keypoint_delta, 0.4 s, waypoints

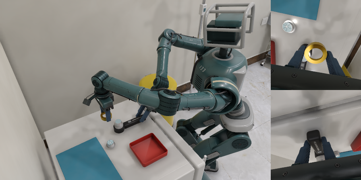R -5 869 863, -51 82 -28, 48 0 -87, 30. L -168 791 808, 0 100 -1, -49 0 87, 53. Base. Camera 892, -2 62 78, 100 3 0

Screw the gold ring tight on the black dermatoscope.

R501500500506499489493499513 L551510496484500468519500533 B501500500
